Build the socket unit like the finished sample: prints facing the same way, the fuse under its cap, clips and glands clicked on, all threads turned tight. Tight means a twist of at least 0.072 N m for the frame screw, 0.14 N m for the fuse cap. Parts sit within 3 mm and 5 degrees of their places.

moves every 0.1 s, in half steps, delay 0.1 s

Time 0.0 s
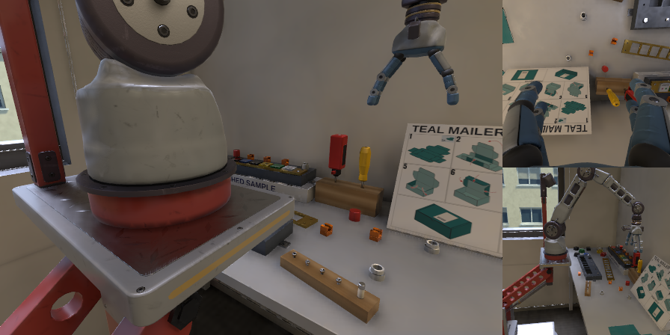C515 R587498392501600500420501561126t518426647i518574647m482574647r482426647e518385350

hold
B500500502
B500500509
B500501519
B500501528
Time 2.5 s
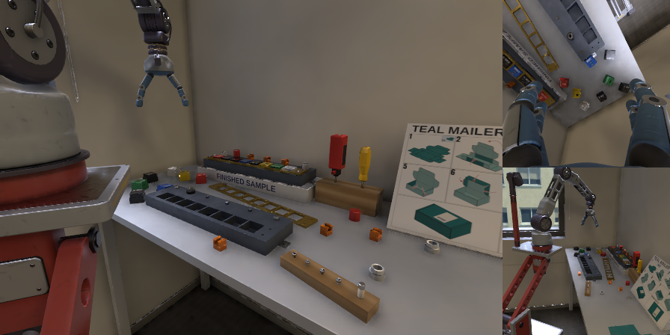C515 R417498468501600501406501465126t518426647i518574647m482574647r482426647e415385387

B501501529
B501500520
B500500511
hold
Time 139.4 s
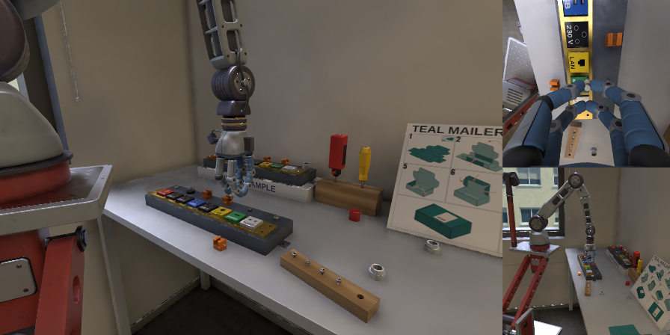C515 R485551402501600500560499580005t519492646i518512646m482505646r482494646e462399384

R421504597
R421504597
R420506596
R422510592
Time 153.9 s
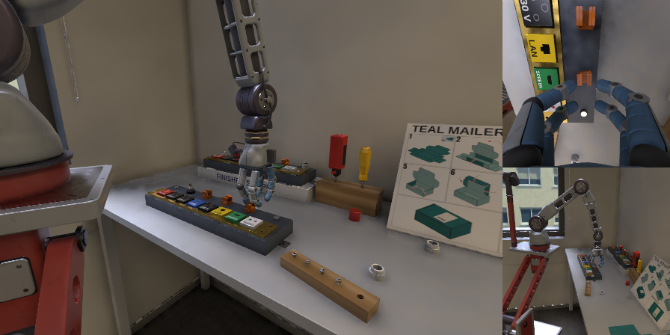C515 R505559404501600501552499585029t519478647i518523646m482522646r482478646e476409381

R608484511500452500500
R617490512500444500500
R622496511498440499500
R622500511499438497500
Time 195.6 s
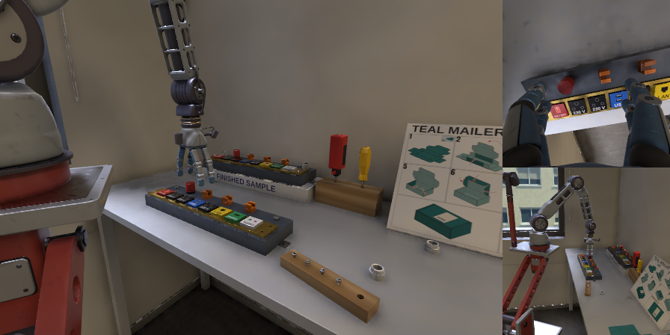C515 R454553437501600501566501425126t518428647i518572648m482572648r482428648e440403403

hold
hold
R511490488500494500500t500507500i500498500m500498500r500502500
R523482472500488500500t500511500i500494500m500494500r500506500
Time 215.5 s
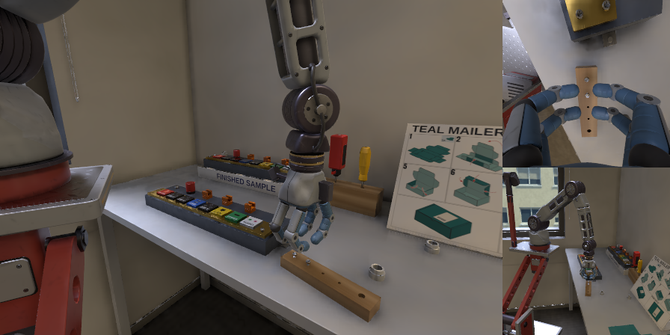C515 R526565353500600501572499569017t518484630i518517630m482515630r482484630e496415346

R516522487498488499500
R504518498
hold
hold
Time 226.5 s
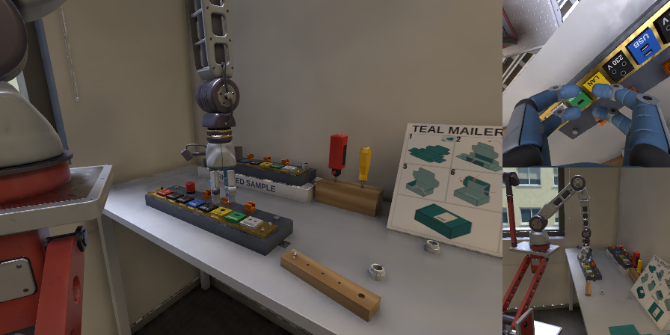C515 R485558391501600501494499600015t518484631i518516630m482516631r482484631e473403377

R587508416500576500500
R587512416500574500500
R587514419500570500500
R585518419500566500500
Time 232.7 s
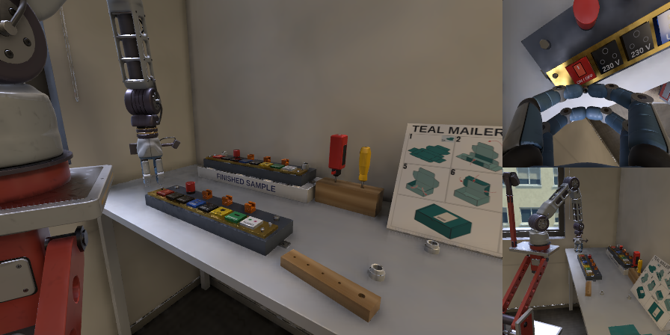C515 R418561436501600500539500408005t518489630i518510630m482506630r482493629e415408413

R472526520502514501500
R490522508502506501500
R499512502
hold
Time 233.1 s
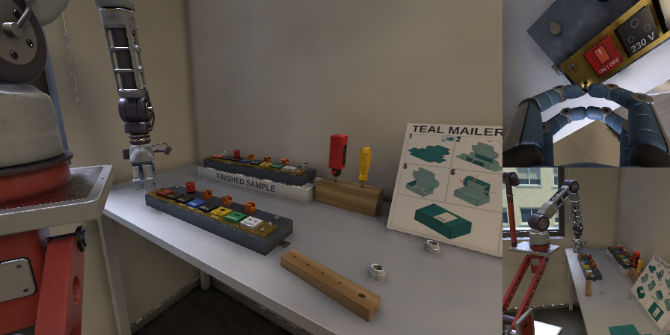C515 R413567440501600501531501405005t518489630i518510630m482506630r482493629e412412417

hold
hold
hold
hold
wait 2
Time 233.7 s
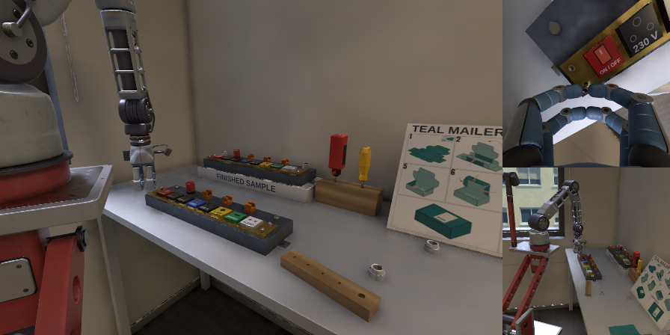C515 R413567440501600501531501405005t518489630i518510630m482506630r482493629e412412417

R501502498
R501506498
R501510498t500503499i500497500
R500510500
R500508500
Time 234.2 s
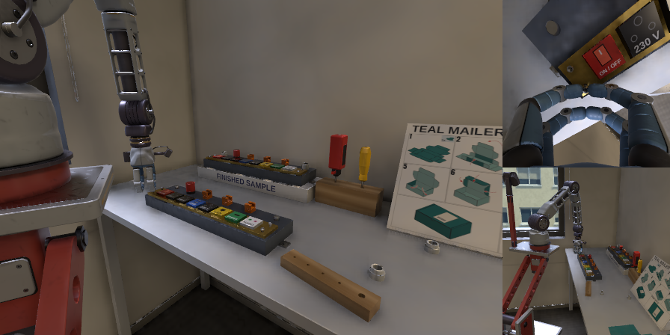C515 R413568440501600501531501405005t518489630i518511631m482506630r482493629e412414418

R500508500i500495498m500496499r500503499
R500508500
R500508500
hold
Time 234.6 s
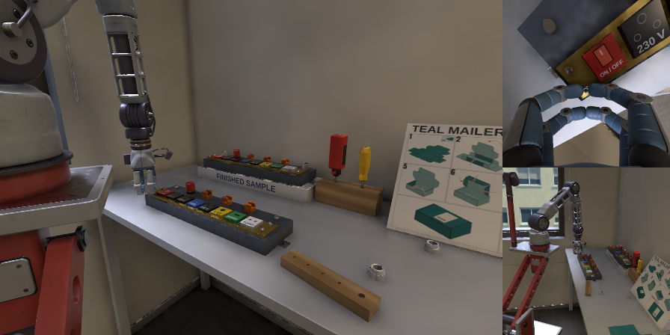C515 R413570440501600501531501405004t518489630i518509631m482505630r482493630e412415419

hold
R500500500
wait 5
Rt500502499i500498499m500498499r500502499
Rt500500499i500499500m500499500r500501500
Rt500499500i500501500m500501500r500499500
Rt500499500
Rt500499500i500502500m500501500r500499500
Rt500499500i500502500m500502500r500498500
Rt500496500i500505500m500504500r500496500
Ri500505500
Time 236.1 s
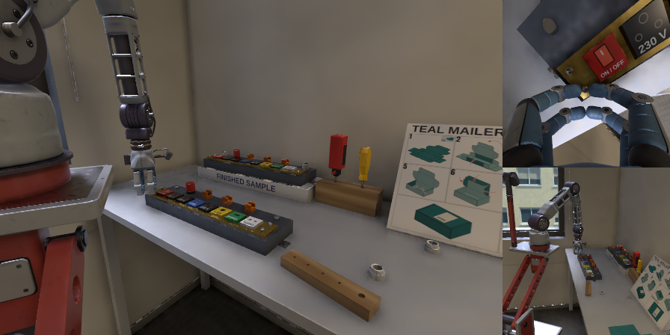C515 R413570440501600501531501405009t518486631i518511631m482508631r482491630e412415419

Rt500498500i500503500
hold
R500494500
R500486500
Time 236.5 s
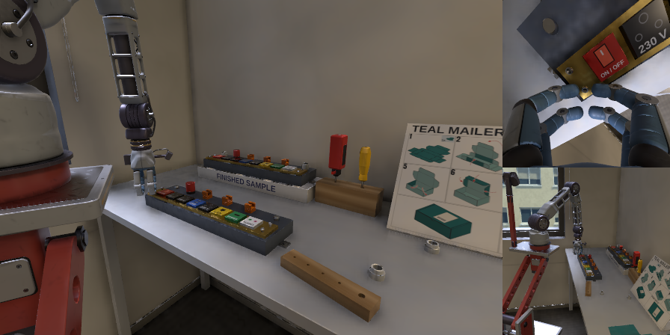C515 R413570440501600501531501405015t518484631i518515631m482510631r482488630e412415419

R500476500t500501500m500503500r500498500
R500468500t500502500m500504500
R500468500
R500476500
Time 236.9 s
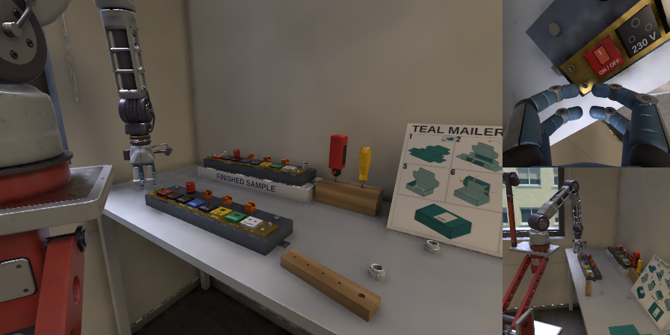C515 R413564440501600502531501405014t518485631i518515631m482513631r482486630e412410415

R500488500
hold
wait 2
Rt500493506i500506506m500507506r500493506
Rt500476515i500524516m500525516r500475516
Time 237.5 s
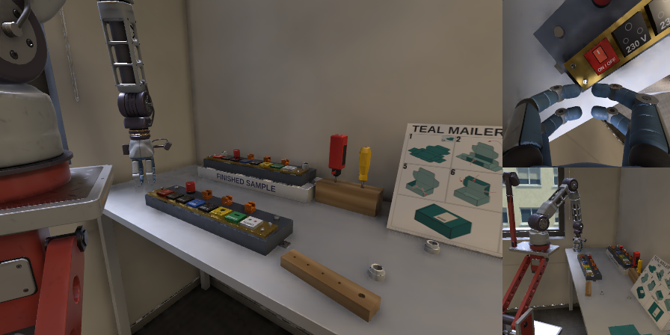C515 R413562440501600501531501405014t518485631i518515631m482515631r482486631e412408414

Rt500457517i500540517m500540517r500460517
Rt500452509i500546509m500546509r500454509
Rt500465500i500536500m500536500r500464500
Rt500483497
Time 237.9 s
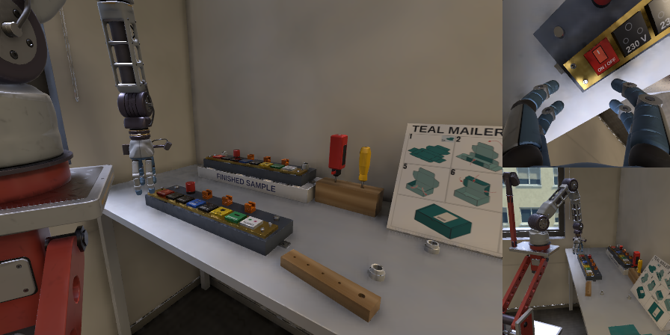C515 R413562440501600501531501405108t518436649i518560649m482561649r482440649e412408414

hold
hold
hold
R513492492500496500500t500506500i500498500m500499500r500502500
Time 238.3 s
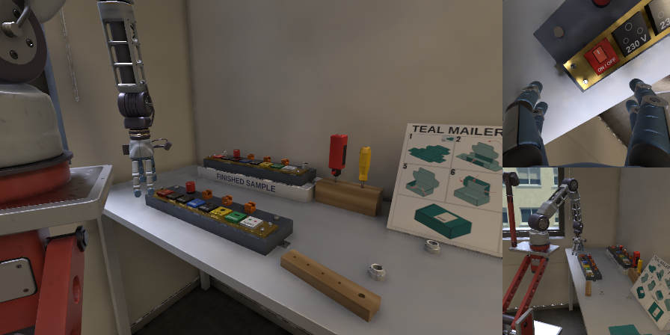C515 R413562440501600501531501405126t518426646i518573646m482573647r482427646e412408414

R530484479500494500500t500511500i500494500m500495500r500506500
R559480462500488500500t500512500i500491500m500492500r500509500
R582482449500482500500t500510500i500490500m500490500r500510500
R599486438500478500500t500507500i500490500m500490500r500510500
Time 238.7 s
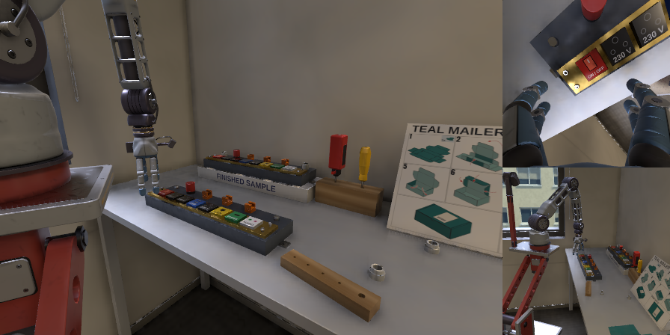C515 R422559434501600501537501407111t518438647i518565647m482566647r482435647e421404409

R604490434500476500500i500490500m500490500r500510500
R606492431500474500500t500504500i500490500m500490500r500511500
R606494431500472500500t500505500i500489500m500489500r500511500
R606496431498472499500t500506500i500489500m500489500r500511500
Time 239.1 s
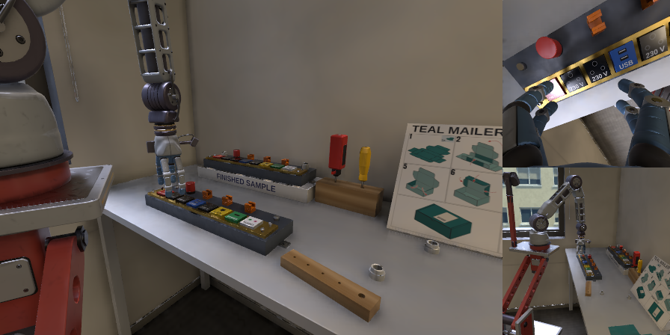C515 R444557420500600502553501415092t518445647i518553647m482554647r482448647e440401401

R607498432498470499500t500507500i500489500m500489500r500511500
R607498429500470500500t500507500i500489500m500489500r500511500
R607498429501470498500t500508500i500488500m500489500r500512500
R606500431499468497500t500508500i500488500m500489500r500512500
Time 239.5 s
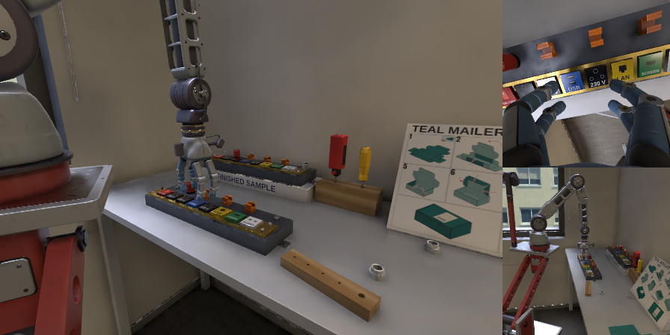C515 R468556405500600501570501428069t518454647i518539647m482540647r482461647e459401389

R606502431498468499500t500508500i500494500m500489500r500506500
R607502432500468500500t500509500i500495500m500495500r500505500
R607502432500468500500t500510500i500496500m500495500r500504500
R606504431498468499500t500503500i500498500r500501500
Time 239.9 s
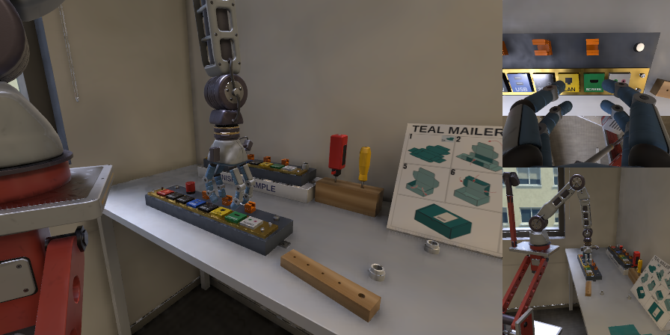C515 R491556391500600502584501446049t518465647i518530647m482530647r482470647e474403374

R606504431499470497500t500512497i500481495m500480494r500519495
R606506431499470497500t500502500i500499500m500499500r500501500
R607508432498470499500t500502500i500499500m500500499r500501500
R607508432498472499500t500499501i500508502m500509502r500492502
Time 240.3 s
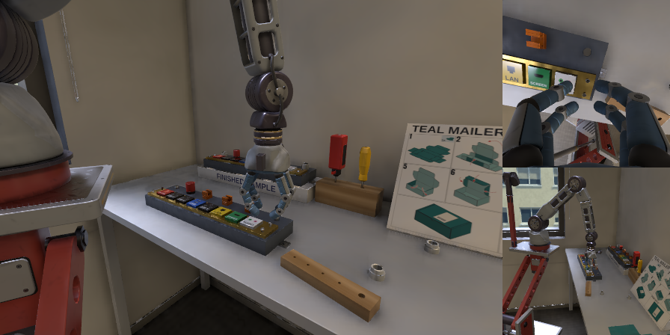C515 R514557376501600501594500467033t518472646i518522645m482521645r482478645e485407361

R605510433498472499500
R605512433500472500500
R605514433501474498500
R604518434499476497500
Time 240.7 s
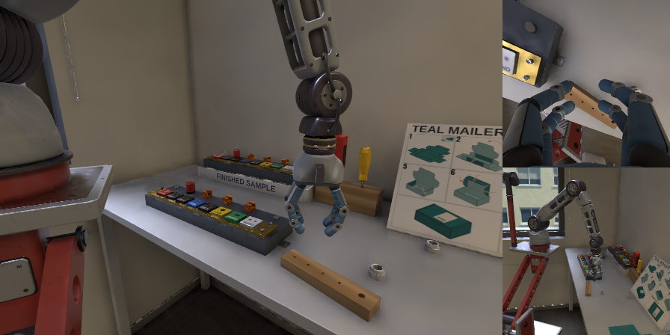C515 R537560361500600501599500487039t518472646i518527647m482527647r482473647e495415349

R596522439498478499500
R580528448498482499500
R560530460499486497500
R535530480
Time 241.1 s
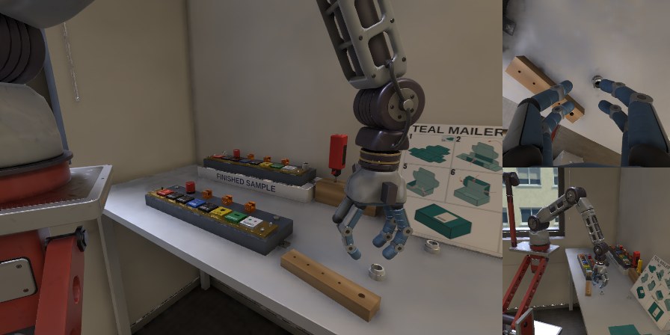C515 R556565349501600501600499502039t518472646i518527647m482527647r482473647e503425342

R514524493500496500500
R504514498
hold
hold
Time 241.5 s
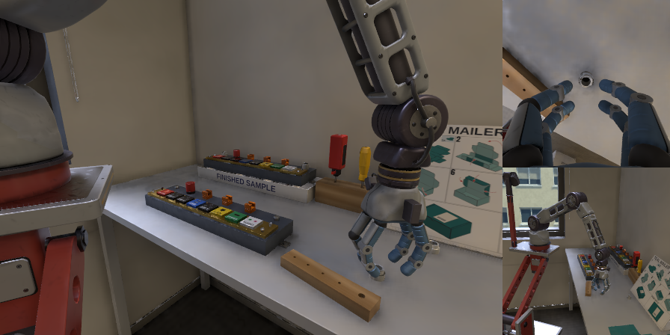C515 R559569347501600501600499505039t518473646i518527647m482527647r482473647e505429341

hold
hold
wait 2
R500512500
R498522499499500497500
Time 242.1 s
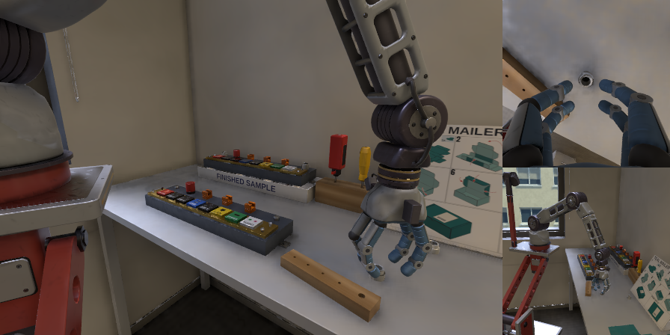C515 R559570347501600501600499505039t518472646i518527647m482527647r482473647e505429341

R498528499
R500528500
R502522501
R500512500t500501500i500498500m500498500r500502500
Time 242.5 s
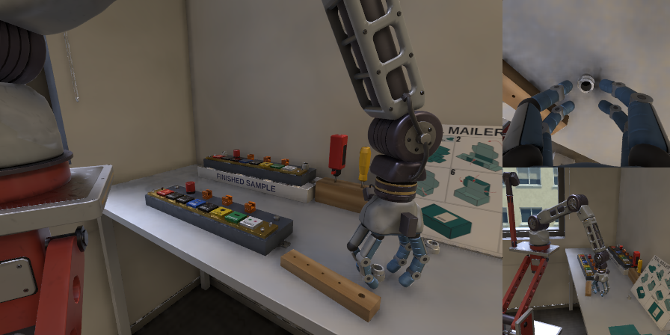C515 R559575347502600500600498505039t518472646i518527647m482527647r482473647e507433342

R500506500t500505500i500494500m500495500r500505500
Rt500508500i500491500m500492500r500509500
Rt500510500i500490500m500490500r500511500
Rt500511500m500489500r500511500
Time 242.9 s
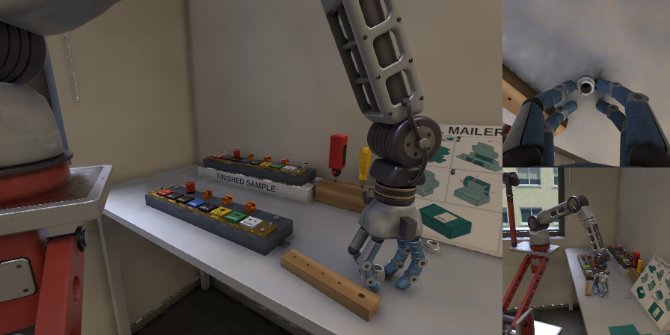C515 R559576347502600501600498505024t518480647i518520647m482520647r482481647e507434342

Rt500499500i500499500m500495500r500505500
Rt500501500i500497499m500498500
Rt500506498i500490497m500496498r500505498
Rt500512496i500485495m500490495r500510495
Rt500513495i500482493m500487494r500513494
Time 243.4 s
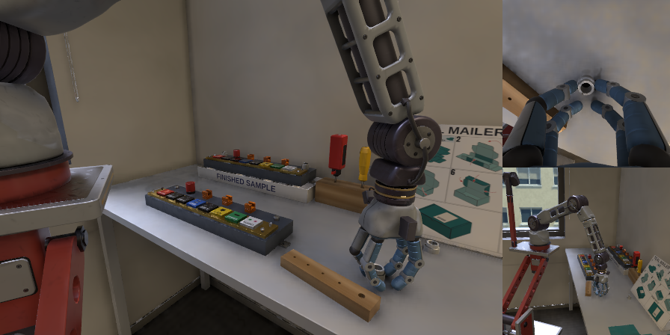C515 R559576347502600501600498505022t518481647i518519647m482512646r482488646e507434342

R500498500
R500484500500498500500m500495498
R498466503500494500500
R487448516500482500500r500505498
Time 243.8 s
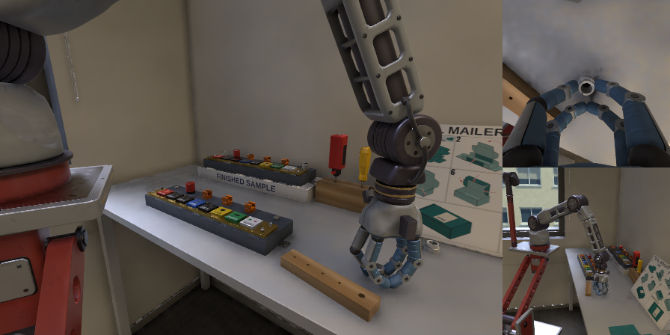C515 R559574347502600501600498506021t518482647i518519647m482507643r482494643e506431342

R473440530500468500500
R454442551500456500500
R439450570500446500500
R429464585499438502500
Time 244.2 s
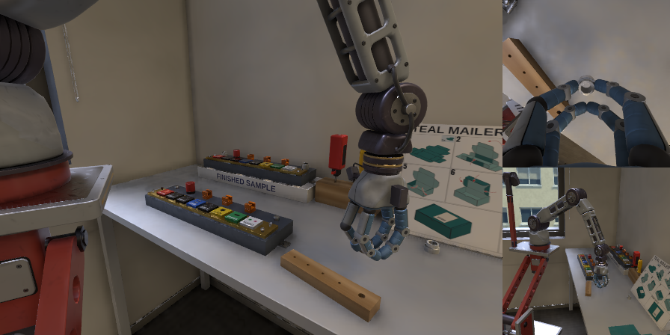C515 R552562355502600501595498532021t518482647i518519647m482507643r482494643e498419348

R424476589499432502500
R420486591500430500500
R420492591500432500500
R423504591500438500500
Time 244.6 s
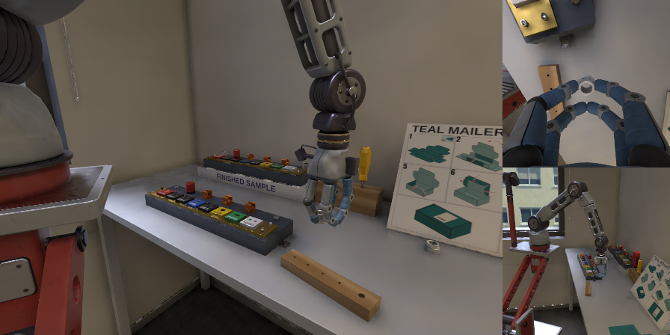C515 R535557374502600501568498574021t518482647i518519647m482507643r482494643e489411361

R429510582502444501500
R442520565502456501500
R458524549500468500500
R477526528500482500500
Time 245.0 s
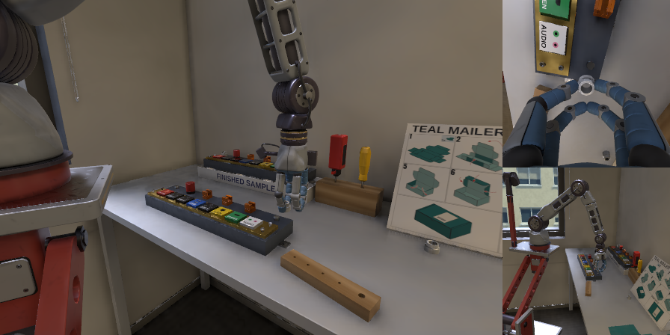C515 R521560390502600501536498593021t518482647i518519647m482507643r482494643e485412372

R491522511500490500500
R500514500
hold
hold
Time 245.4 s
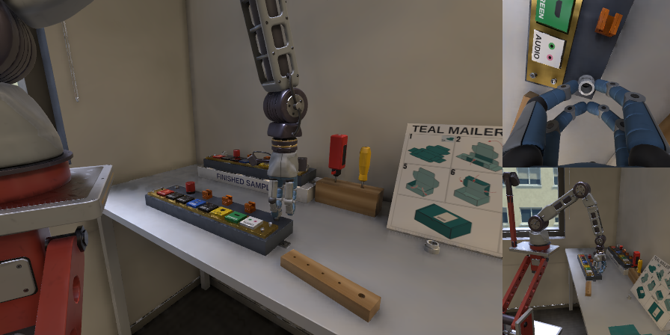C515 R519564393502600501529498596021t518482647i518519647m482507643r482494643e486414374

hold
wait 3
R500500500499500502500
R502502501
R502506501499500502500
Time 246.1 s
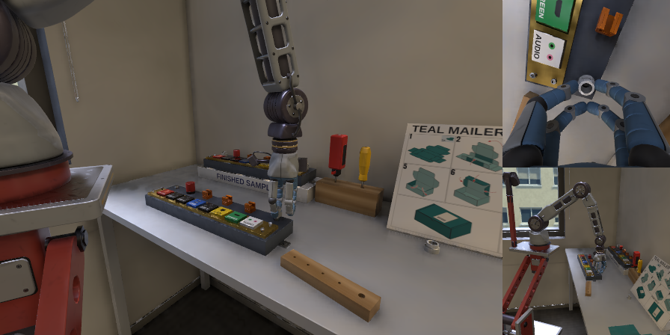C515 R519564393501600501529499596021t518482647i518519647m482507643r482494643e486415374

R501508498
R501508498
R500508500
R500510500
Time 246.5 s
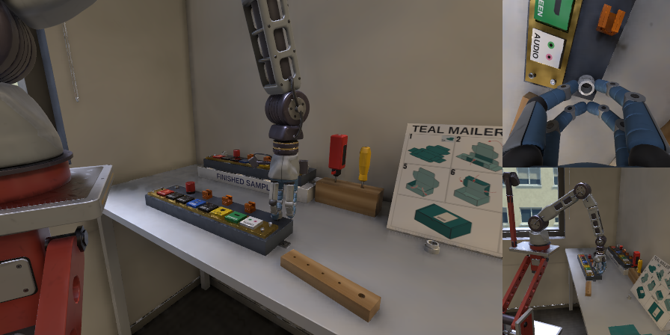C515 R519565393501600500529499596021t518482647i518519647m482507643r482494643e487416374

R500510500
R500508500
hold
hold
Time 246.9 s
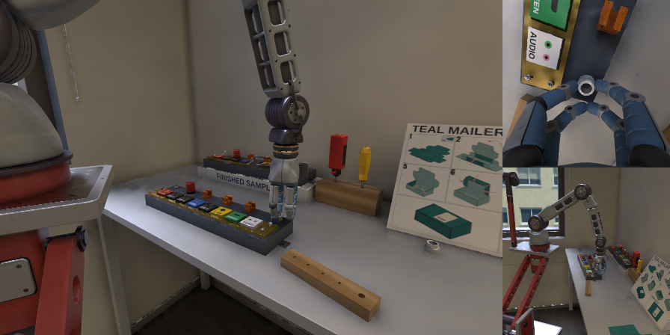C515 R519567393500600501529499596020t518482647i518519647m482507643r482494643e487417375

Rt500506498i500491497m500497499r500503499
Rt500501500i500499500m500499500r500501500
Rt500499500i500501500m500501500r500499500
hold
Rt500499500i500501500m500501500r500499500
Rm500501500r500499500
Rt500495499i500505499m500505500r500495500
Rt500493500i500506500m500513502r500486502
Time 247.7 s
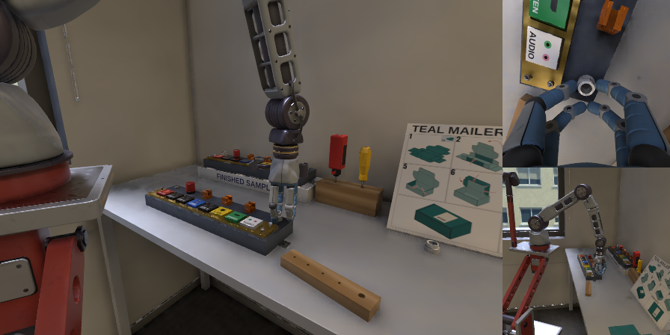C515 R519567393501600501529499596026t518480647i518521647m482509643r482492643e488417375

Rt500495500i500505500m500513503r500486503
Rt500499500i500501500m500511502r500489502
Rr500494502
Ri500499500m500504501r500496501
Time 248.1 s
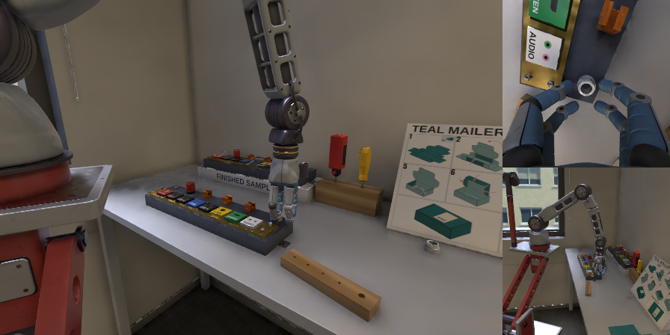C515 R519567393501600500529499596036t518474647i518526647m482522646r482478646e488417375

R500488500
R500470500
R500466500t500504500i500497500m500497500r500504500
R502482501t500505500i500495500m500495500r500505500
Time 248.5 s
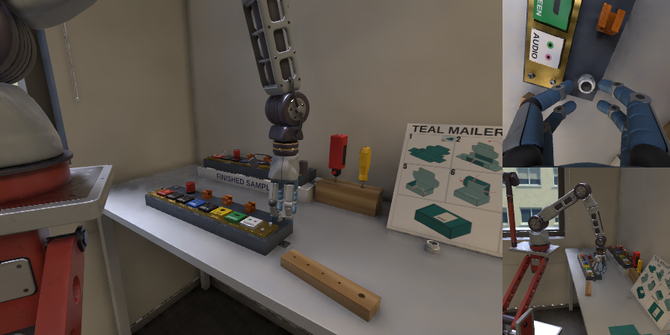C515 R519563393501600501529499596034t518475647i518525647m482525647r482475647e485414374

Rt500505500i500495500m500495500r500505500
Rt500505500i500495500m500495500r500505500
R500500500t500505500i500495500m500495500r500505500
Rt500505500i500495500m500495500r500505500
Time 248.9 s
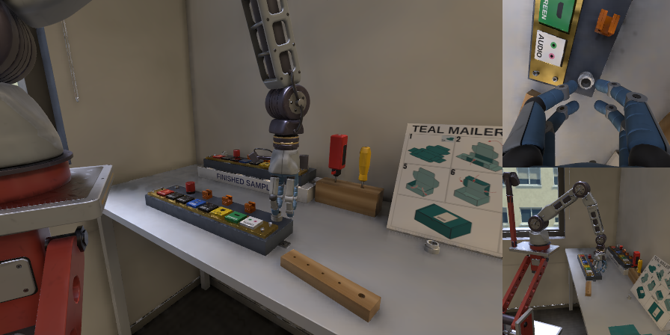C515 R519562393501600500529499596022t518482647i518519647m482519647r482482647e485413374

Rt500505500i500495500m500495500r500506500
Rt500505500i500495500m500495500r500506500
Rt500505500i500495500m500495500r500506500
Rt500505500i500495500m500495500r500506500
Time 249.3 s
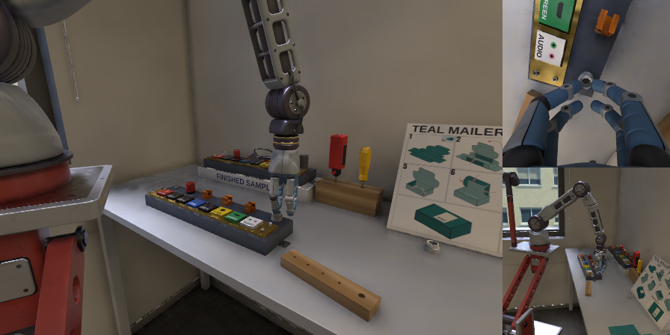C515 R519562393501600500529499596009t518488647i518513647m482513647r482488647e485413374

Rt500505500i500495500m500495500r500506500
Rt500505500i500494500m500495500r500505500
R500504500t500504500i500494500m500495500
R500508500t500506497i500491496m500491496r500510495
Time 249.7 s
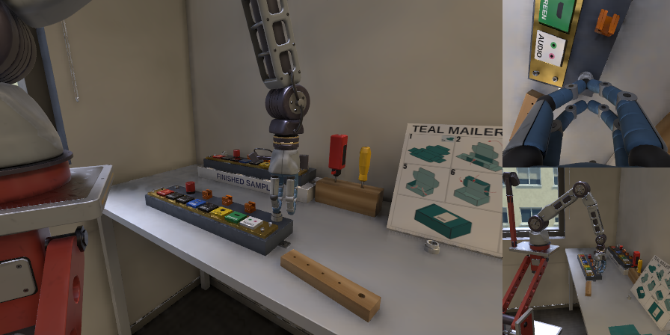C515 R519562393501600500529499596000t518494647i518508647m482508647r482494647e485413374

R500512500t500520489i500471483m500471483r500530482
R500518500t500534475i500454461m500454461r500546460
R500522500t500541465i500448444m500448444r500552443
R498524499i500449446
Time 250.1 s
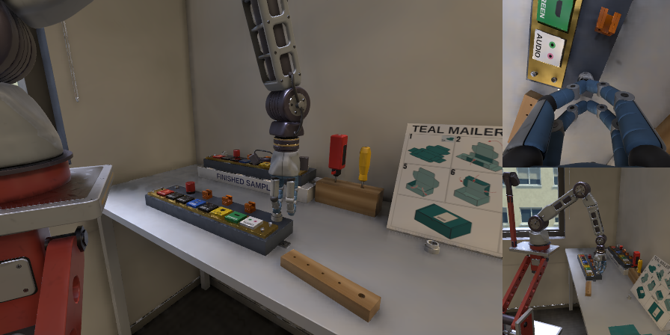C515 R519563393500600501529499596000t518496646i518505645m482505646r482496646e486414374

R498526499i500450448m500449445
Rm500449446
R498522496t500540466i500450450
hold
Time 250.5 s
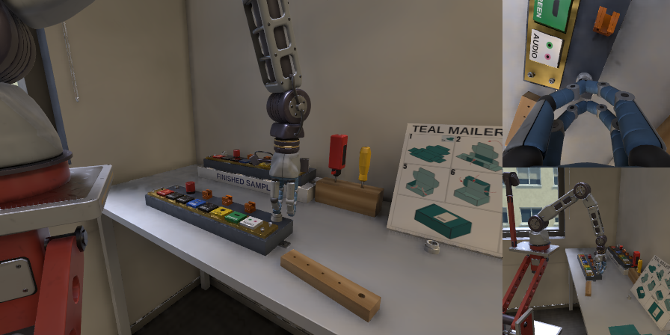C515 R519564393500600501529499596000t518496645i518504644m482505646r482496646e486415374

hold
R499498497t500536471i500454458m500453454r500548452
R503476499497502498500t500516488i500476483m500474480r500526479
R519466496499510497500t500487499i500509499m500508498r500491498
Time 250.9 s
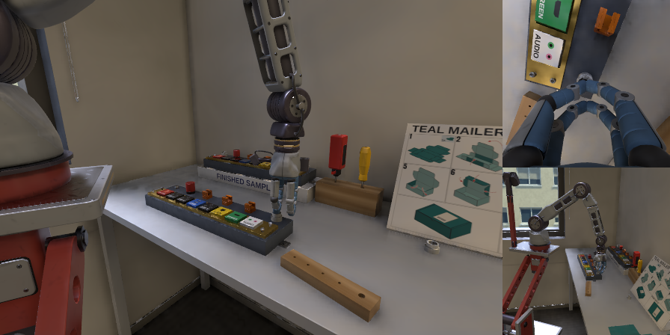C515 R520562393500600501530499595000t518496645i518505645m482505645r482496646e485413374

R539468488501518498500t500477502i500522502m500522501r500476501
R570476477500530500500t500479503
R594480471498542499500i500516503
R607486465500550500500
